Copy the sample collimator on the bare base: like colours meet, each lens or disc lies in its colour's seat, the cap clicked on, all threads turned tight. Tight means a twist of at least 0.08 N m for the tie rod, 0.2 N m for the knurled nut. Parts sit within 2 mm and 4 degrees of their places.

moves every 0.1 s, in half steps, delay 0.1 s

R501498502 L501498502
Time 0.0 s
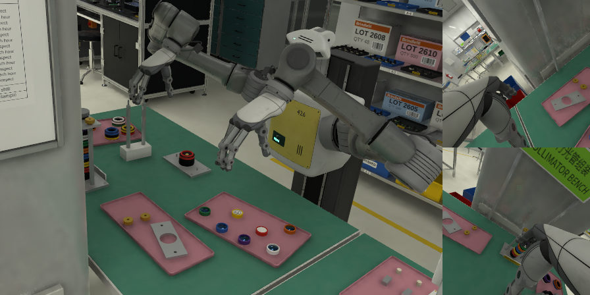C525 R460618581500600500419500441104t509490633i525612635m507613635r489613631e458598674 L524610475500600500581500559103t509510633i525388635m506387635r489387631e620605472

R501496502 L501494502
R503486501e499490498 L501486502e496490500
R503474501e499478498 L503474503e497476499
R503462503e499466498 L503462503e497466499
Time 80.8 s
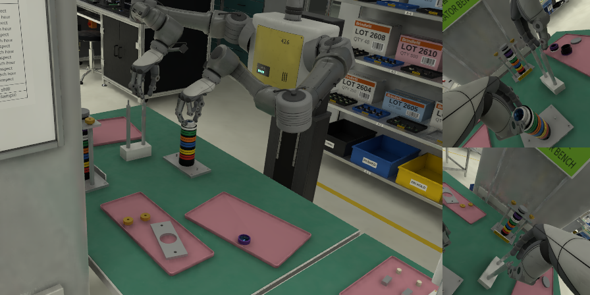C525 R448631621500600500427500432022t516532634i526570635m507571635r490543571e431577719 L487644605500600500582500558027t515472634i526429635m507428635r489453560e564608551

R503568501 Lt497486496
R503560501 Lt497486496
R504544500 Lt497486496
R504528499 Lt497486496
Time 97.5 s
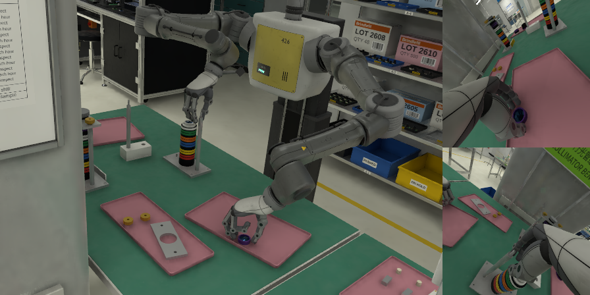C525 R494638596500600500424500435016t516535635i526567636m507567635r489543571e445576665 L534683501500600500595500469039t514477634i526421635m507421635r489456571e623601538

R529500468i500501500
R538500527t502514497
R525500572t502512497
R498498573t501503499
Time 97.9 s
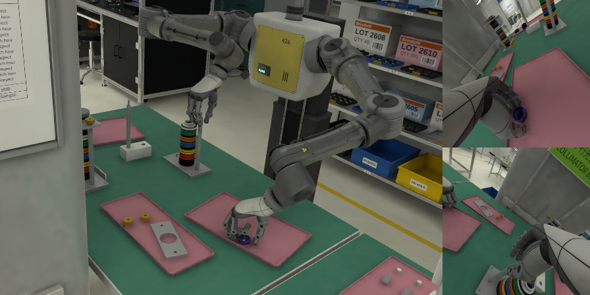C525 R499639594500600500424500435017t516535634i525566635m507568636r489543571e448576660 L534684500500600501595501470039t514477634i526421635m507421635r489456571e622601539

R475498537t500499501e478506534
R461500480i496489498e490510514
R471498438i497487497
R503498433i499495499
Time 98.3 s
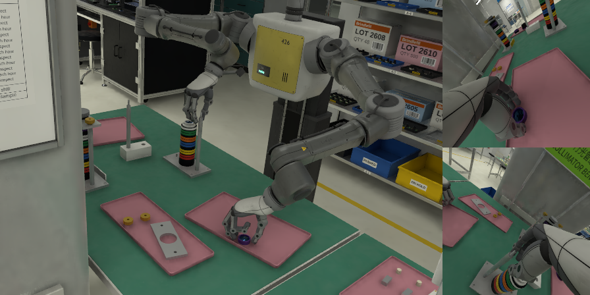C525 R494638596500600500424500435016t516535635i526567635m507567635r489543571e445577665 L534683501500600500595500469039t514477634i526421635m507421635r489456571e623602538

R530500467i500500501
R541500525t502514497i500502501
R526498569t502513497
R496498574t501503499i500501500
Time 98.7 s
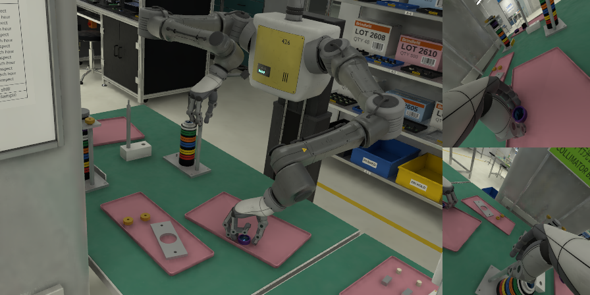C525 R499639594500600500424500435017t516535634i525566636m507568636r489543571e448577660 L534684500500600501595501470039t514477634i526421635m507421635r489456571e623602539

R473498538t500499500
R457500482i496491498m500496499
R469500441i497487497m500499500
R503500435
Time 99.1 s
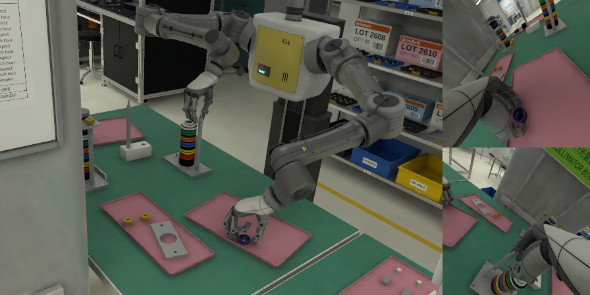C525 R494638596500600500424500435015t516535634i526567636m507566635r489543571e445576665 L534683501500600500595500469039t514477634i526421635m507421635r489456571e623601538

R526498460t500502500i500500499
R529498502t502512498i500502500
R513498534t503514498i500502501
R502498533t502509498
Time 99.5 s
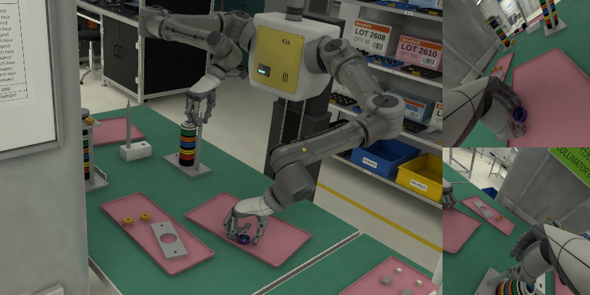C525 R497639591500600500424500435017t516533634i525566635m507566635r489543571e448576660 L534684500500600501595501470039t514477634i526421635m507421635r489456571e623602539

R498498518t500502500
Rt500499500e498508501
Rt500498501
hold
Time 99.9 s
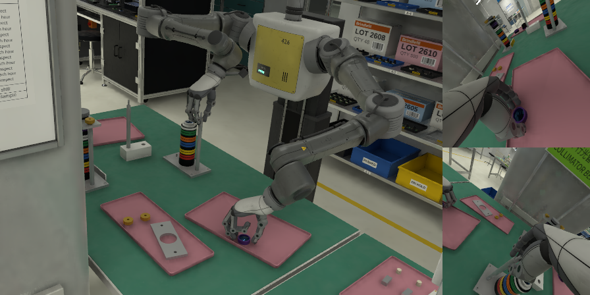C525 R497639594500600500424500435014t516536634i525567636m507566635r489543571e447576662 L534683500500600500595500469039t514477634i526421635m507421635r489456571e623602538

Rt500499500
R497498503t500502500i500497500m500497500
R494498502t501505500i500495500m500495500
R494498500i500495500
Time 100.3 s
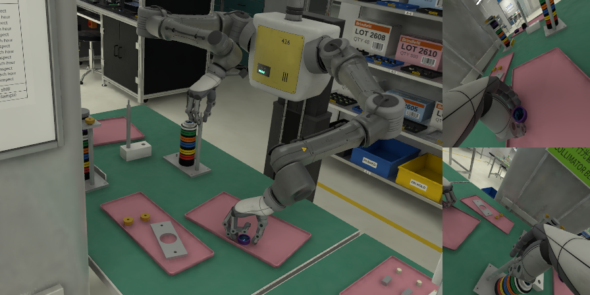C525 R497639594500600500424500435013t516536634i525565636m507565635r489543571e447577662 L534683500500600500595500469039t514477634i526421635m507421635r489456571e623602538

Rt500505498i500498499m500499499
Rt501515494i499495497m500496497r500501497
Rt502522492i499493497m500493496r500500497
Rt503525490i498492497m499492496r500500497
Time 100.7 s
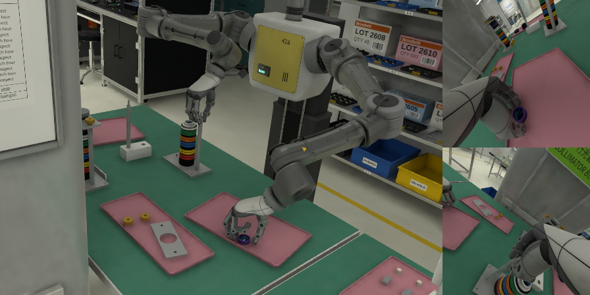C525 R497639594500600500424500435007t516537634i525560634m507560633r489544569e447577662 L534683500500600500595500470039t514477634i526421635m507421635r489456571e623602538

R496498501t503531486i498489495m499491495r500500497
R496498501500516500500t503530487m499493496r500500497
R496498501500558500500t503530487i498488495m500493497r500500497e539464451
R497498503500596500500t503529487m500495498r500501497e570422425
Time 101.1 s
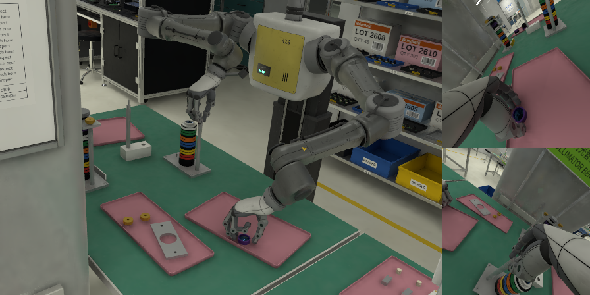C525 R497639594500600500419501442003t517539633i525560634m506556631r489544566e447577661 L534683500500600500595500470039t514477634i526421635m507421635r489456571e623602538

R497498503501612502500t503527488m500497499r500501497e581410425
R497498503501614502500t502525490i497490496m500497499r500501497e584420434
R496498506501614502500t502522491i497491497m500498499e582428446
R496498506501598502500t501521492i498492497r500501498e568446460
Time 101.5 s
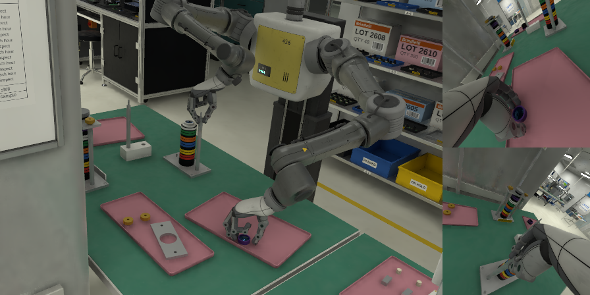C525 R497639594500600500401500516003t517540633i526560634m506557632r489545562e462561647 L534683500500600501595501470039t514477634i526421635m507421635r489456571e623602538

R496496506501558502500t501520493i498492497m500497499
Rt501519493i498491496m500498499r500502499
R494498507t501518493
Rt501518493i498492497m500499499
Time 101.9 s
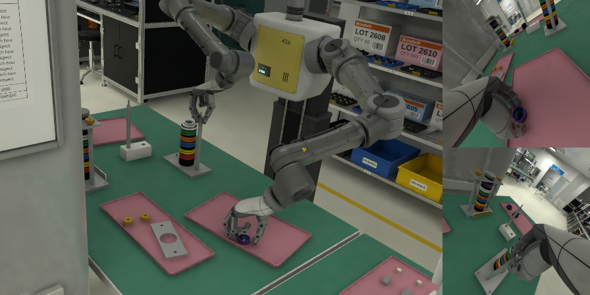C525 R497639594500600500413500549004t517539634i526560634m506557633r489547560e471554642 L534683500500600500595500469039t514477634i526421635m507421635r489456571e623601538

Rt500511497i499496499m500499500e504496499
R496496506t500502500i500499500m500500501r500499500
Rt500500499i500501500e508488499
Rt500500499m500501500
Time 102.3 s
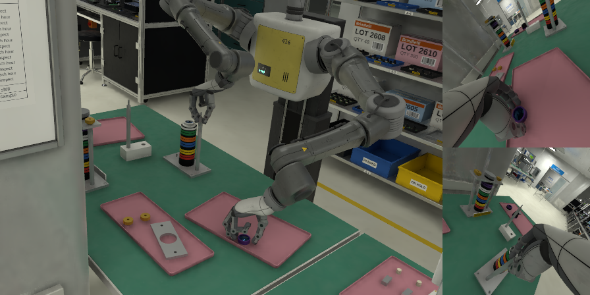C525 R497638594500600500413500549006t516536634i526560635m506557633r489547560e472553642 L534683500500600500595500470039t514477634i526421635m507421635r489456571e623601538

Rt500501499i500502499m500502499
Ri500502500
R499492503500496500500t500499499i500505500m500505500
R500476504500482500500t499495500i500509501m500510502r500499504e507470508
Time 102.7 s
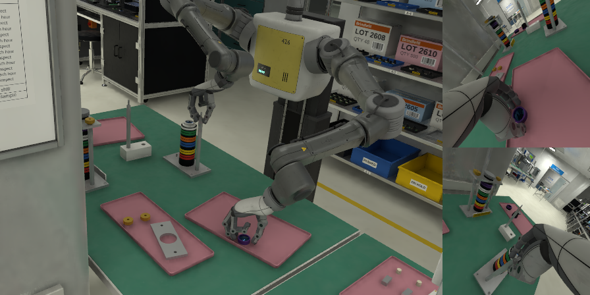C525 R497638595500600500413500549011t516534634i526562634m506559632r489546560e472552642 L534683500500600500595500469039t514477634i526421635m507421635r489456571e623602538

R500454504500468500500t499494500i500509501m500511502r500499506e505450519
R500430504500462500500m501508502r500499507
R488418507500460500500t500498500m501504501r500499506
R459416515500460500500i500501500r500499505
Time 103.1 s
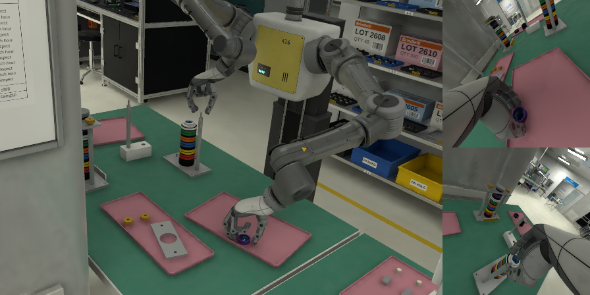C525 R496628595500600500404500528027t515528634i526571635m507571635r489545567e473543646 L534683500500600500595500469039t514477634i526421635m507421635r489456571e623602538

R430434524500460500500m500501500
R405470531499460498500m500501500
R393502534500460500500
R389518535500462500500t500501500
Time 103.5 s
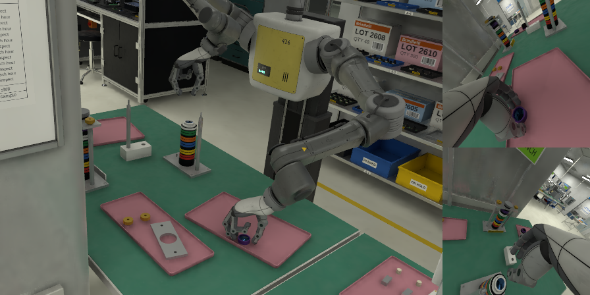C525 R481617599500600500400500499028t515528634i526572635m507572635r489544571e463534662 L534683500500600500595500470039t514477634i526421635m507421635r489456571e623602538

R391522534498460501500
R394522535498460501500
R394524535498460501500
R399524533500460500500
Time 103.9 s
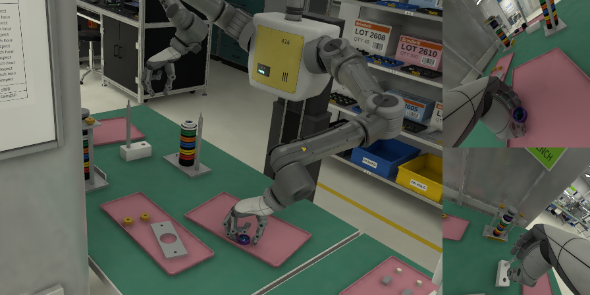C525 R458622606500600500405500470027t515529634i526572635m507572635r489544571e448538684 L534683500500600500595500470039t514477634i526421635m507421635r489456571e623602538

R409520530500460500500
R424514524498462501500
R441510520498464501500
R461508515498470501500
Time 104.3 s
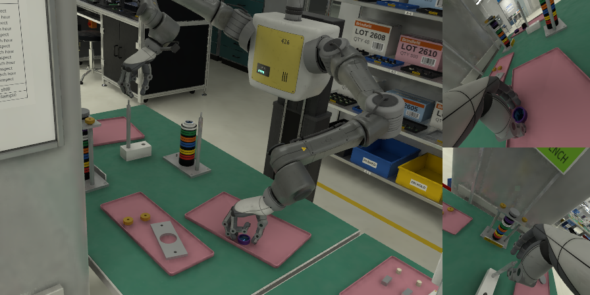C525 R440626611500600501417500444027t515529634i526572635m507572635r489544571e440544703 L534683500500600500595500470039t514477634i526421635m507421635r489456571e623602538

R478504508498480501500
R489500504
hold
hold
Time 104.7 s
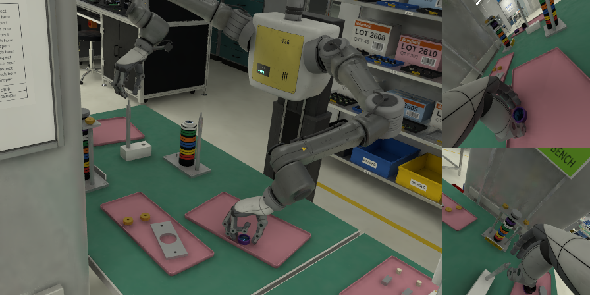C525 R435627613500600500425500434027t515529634i526572635m507572635r489544571e438547711 L534683500500600500595500470039t514477634i526421635m507421635r489456571e623602538

hold
hold
R501516502t500502500i500499500m500498500
R503536501t500505499i499498500m500498499
R503558501t500500501i500500501m500499500
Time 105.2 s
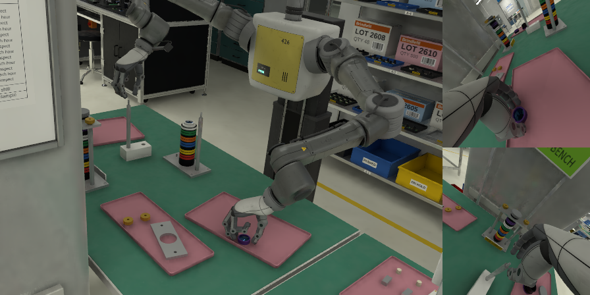C525 R435628613500600500424500434027t515529634i526572635m507572635r489544571e438547710 L534683500500600500595500469039t514477634i526421635m507421635r489456571e623602538

R501568502t500503500i500499500m500499500
R501568502t501511498i499495499m500495499r500500498
R501556504t500499500i500499500m500500501r500500501
R501536504t499496501e496516484
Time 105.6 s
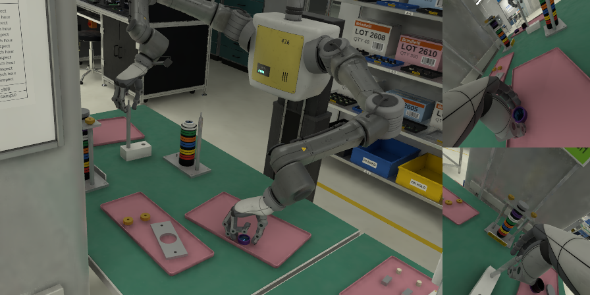C525 R435642612500600500424500435019t516534634i525570635m507569635r489544570e436554707 L534683500500600500595500470039t514477634i526421635m507421635r489456571e623602538

R501520504m500503501
R501508502i500501500
R501502502
hold
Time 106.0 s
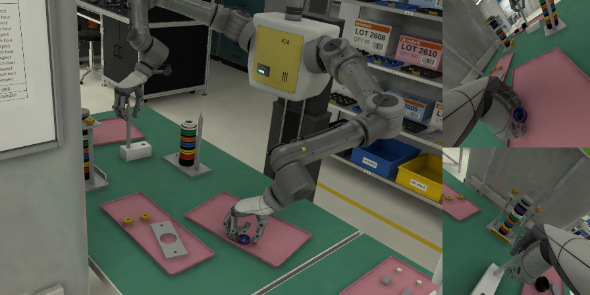C525 R436648613500600500424500435024t515531635i526570635m507571635r489544572e435556705 L534683500500600500595500469039t514477634i526421635m507421635r489456571e623602538

hold
R498500501t501505500i500497500m500496500
Rt501507500i500495500m500495500
R498500501i500495500m500495500
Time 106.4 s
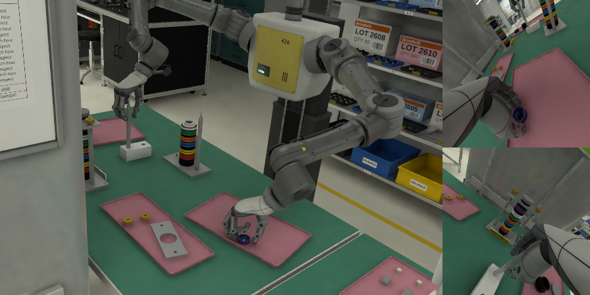C525 R435648612500600500424500435020t516533635i526569635m507569635r489544572e435556704 L534683500500600500595500470039t514477634i526421635m507421635r489456571e623602538

R501500502t501506500i500495500m500495500
Rt501505500i500495500m500495500
Rt501505500i500495500m500495500
Rt500500499i500495500m500499500
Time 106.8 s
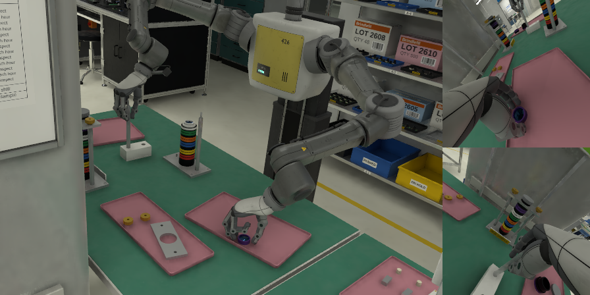C525 R435648612500600500424500435008t517539635i526563636m507563636r489544572e435556704 L534683500500600500595500470039t514477634i526421635m507421635r489456571e623602538

Rt501505498i500498499m500498498
Rt501512496i499497498m499495497r500500498
R501498502t502518494i498495497m499492496r500500497
R501488502t501514496m500493498r500500497
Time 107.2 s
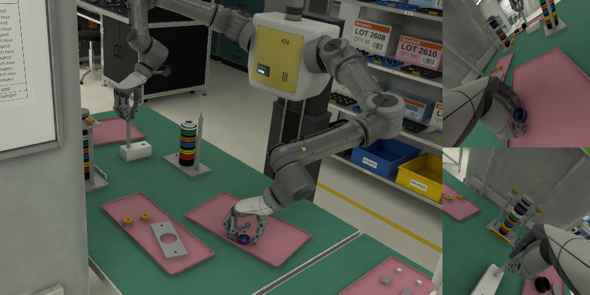C525 R435648612500600500424500435006t517540634i526561635m507563635r489544571e435556704 L534683500500600500595500470039t514477634i526421635m507421635r489456571e623602538

R501478502t501512496i499494498r500500497
R501464502t501513496m500493497r500500497
R503450503t501513496r500500497
R510438503t501515495i498493498m499492496r500500497
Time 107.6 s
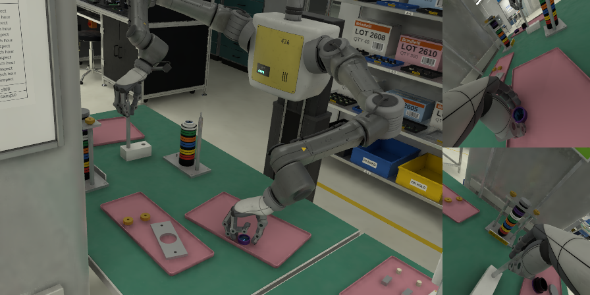C525 R435643612500600500424500435005t517541634i526561635m507562636r489544567e436555705 L534683500500600500595500469039t514477634i526421635m507421635r489456571e623602538

R521440505t501517494i498492497m499491496r500501497
R550464507t501518494r500501497
R577494512t501517494r500501497
R590514511t501517494e507492461
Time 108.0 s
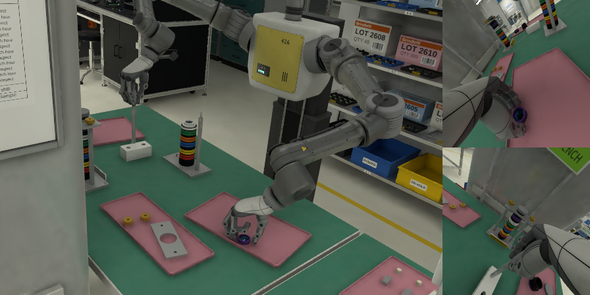C525 R442634613500600500424499435004t517541634i525561635m506562635r489545563e437549707 L534683500500600500595500470039t514477634i526421635m507421635r489456571e623602538

R592520511t501517494r500501498e508496452
R586520513t501517494e509500450
R580518513t501517494
R573516511t501517494
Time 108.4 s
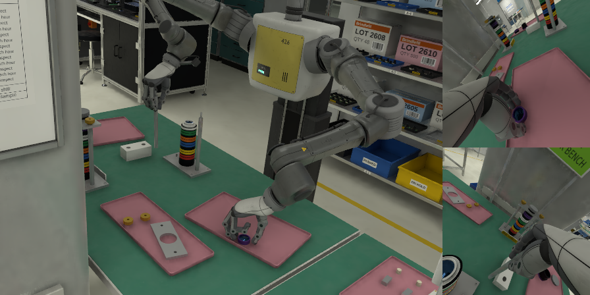C525 R460639615499600500424499435004t517541634i526561635m506562636r489546560e439548699 L534683500500600500595500470039t514477634i526421635m507421635r489456571e623602538

R564514510t501517494
R553512510t500517494
R543510507t500517494
R533508507t500517494
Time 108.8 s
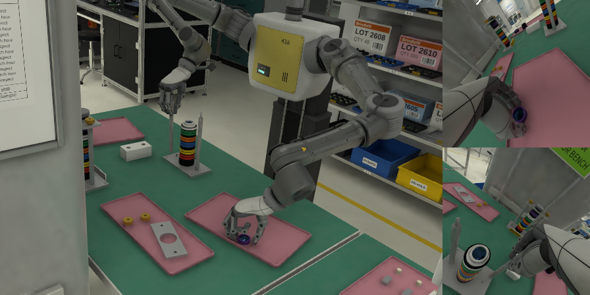C525 R473642616499600500424499435004t517541634i526561635m506562636r489546560e441549690 L534683500500600500595500470039t514477634i526421635m507421635r489456571e623602538

R524504506t500517494
R515500505t500516494
R510498503t500516494
R505498502t500516494
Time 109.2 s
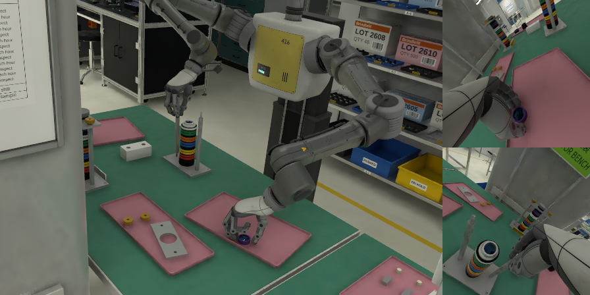C525 R477643617500600500424500435004t517541634i526561635m506562636r489546560e442550686 L534683500500600500595500469039t514477634i526421635m507421635r489456571e623602538

Rt500516494
Rt500516494
Rt500516494
Rt500516494
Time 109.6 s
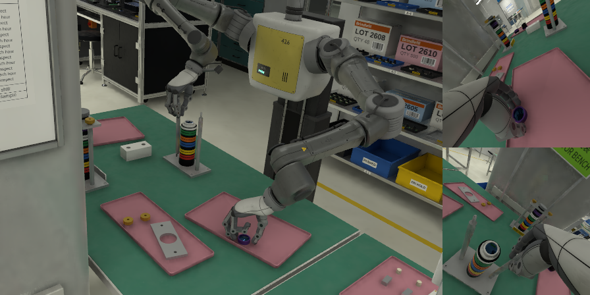C525 R478643617500600500424500435004t517541634i526561635m506562636r489546560e442550685 L534683500500600500595500470039t514477634i526421635m507421635r489456571e623602538

Rt499516494
Rt499516494
Rt499516494
Rt499516494
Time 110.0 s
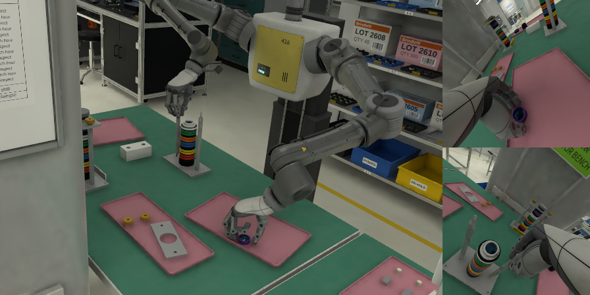C525 R478643617500600500424500435004t517541634i526561635m506562636r489546560e442550685 L534683500500600500595500470039t514477634i526421635m507421635r489456571e623602538

R500498504t499516494
Rt499516494
R497498503t499516494
Rt499516494
Rt499516494
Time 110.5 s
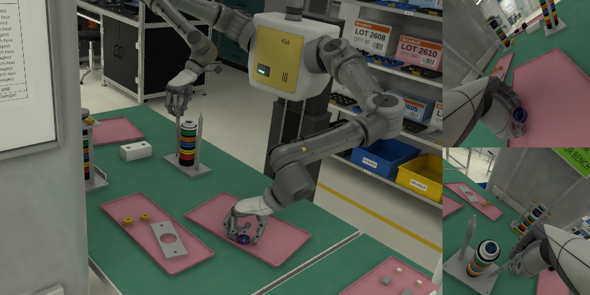C525 R478643617500600500424500435004t517541634i526561635m506562636r489546560e442550685 L534683500500600500595500470039t514477634i526421635m507421635r489456571e623602538

R499498503t499516494
R499500503t498516494
R500502504t498516494
R501506504t498516494
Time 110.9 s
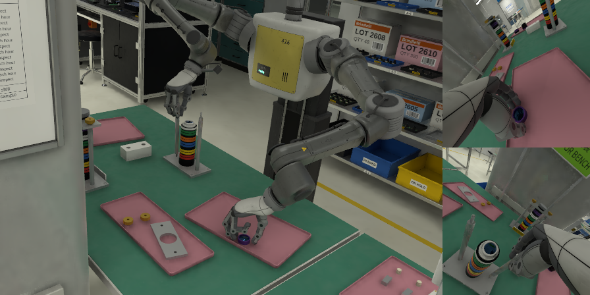C525 R477644617500600500424500435004t517541634i526561635m506562636r489546560e442550686 L534683500500600500595500470039t514477634i526421635m507421635r489456571e623602538

R501506504t498516494
R503506503t498516494
R503504503t498516494
R503502503t498516494
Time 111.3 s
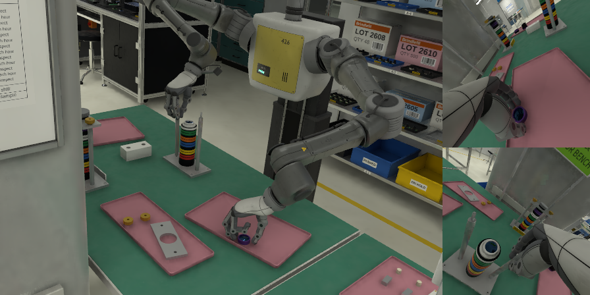C525 R477645617500600500424500435004t517541634i526561635m506562636r489546560e441551685 L534683500500600500595500470039t514477634i526421635m507421635r489456571e623602538

Rt498518494
Rt498518494
Rt498518494
Rt498518494
Rt498518494
R499500503t498513495i499495498m500494497
Rt499505498i500498499m500498499
Rt500499500i500501500m500501500
hold
R499498503i500501500m500501500
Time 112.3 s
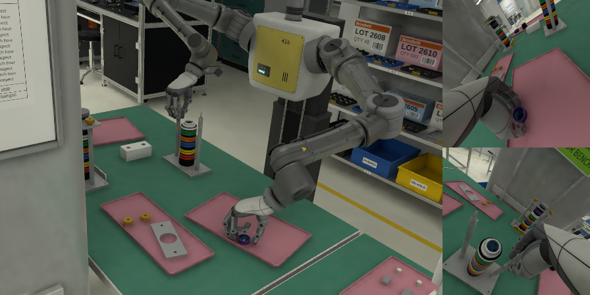C525 R478646617500600500424500435007t516538635i526561635m506562635r489546560e441552684 L534683500500600500595500470039t514477634i526421635m507421635r489456571e623602538

R499486503t500500499i500501500m500501500
R502472506t500498500i500503500m500504500
R511464519t499495499i500505500m500505500r500499503
R519464534t499496499m500503500r500499506
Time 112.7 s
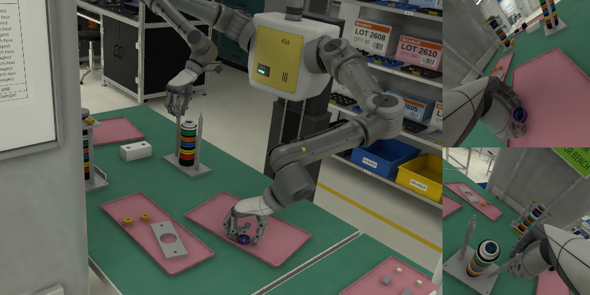C525 R478642617500600500424500435012t516537635i526564635m506565635r489546560e442550685 L534683500500600500595500469039t514477634i526421635m507421635r489456571e623602538

R503478542t500498500i499501500r500499506
R481490535m501499500r500499506e493490539
R465496492t500501500i496488498r500499505
R466498444i497485497r500499504
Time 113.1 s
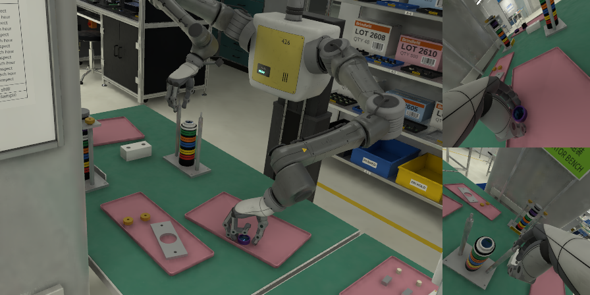C525 R477639622500600500424499434021t516533635i526574637m507567635r489544568e441546692 L534683500500600501595500470039t514477634i526421635m507421635r489456571e623602538

R492500428i499494498
R522500451i501499500
R537498508t502511499i501502501
R532498563t503515498
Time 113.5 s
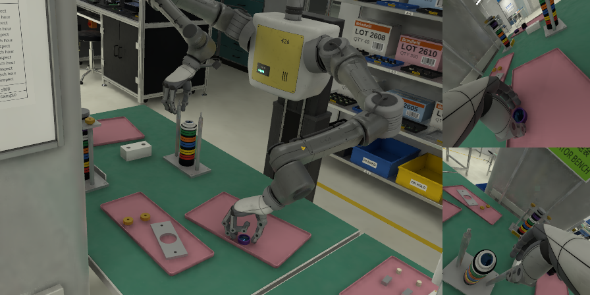C525 R477639612500600500424500434023t515527635i525565635m507567636r489544571e443548685 L534683500500600500595500469039t514477634i526421635m507421635r489456571e622602538

R506498579t501506499
R482498554t500501500e490492547
R464502496502502499500t500498500m499496498
R468502444i497486497m500499499
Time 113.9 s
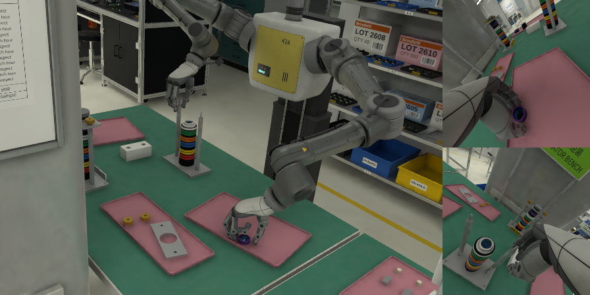C525 R477638623500600499425499434018t516536634i527574637m507567636r489544571e441546692 L534683500500600500595500470039t514477634i526421635m507421635r489456571e623602538

R494500427
R523498453i500499499
R537498508t502511498i500502500
R532498563t503514498i500502501
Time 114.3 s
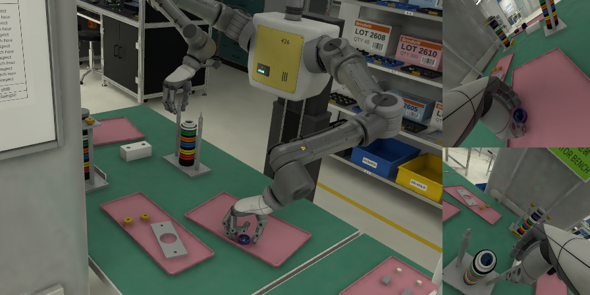C525 R477639612500600500424500435022t515528635i525565635m507567635r489544571e443547685 L534683500500600500595500469039t514477634i526421635m507421635r489456571e622602538

R506498579t501505500
R482498554t500501500
R464502496t500498500
R468502444i497486497e504506475
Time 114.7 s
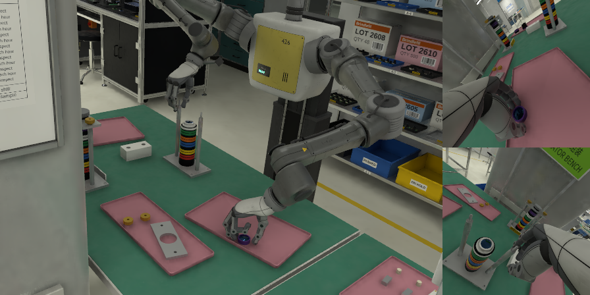C525 R477638623500600499424499435018t516536634i527574637m507567635r489544571e441546692 L534683500500600500595500470039t514477634i526421635m507421635r489456571e623602538

R494500427t500499500
R522500451i500499499
R537498508t502511498i501502500
R532498563t503515498
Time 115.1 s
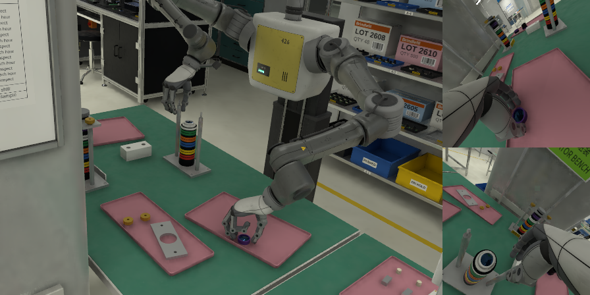C525 R477639612500600500424500435022t515528635i525565635m507567635r489544571e443547685 L534683500500600500595500469039t514477634i526421635m507421635r489456571e622602538

R506498579t501505500
R482498554t500500501
R464502496t500498500i497492499m499496499
R466502444i496486498e504506477
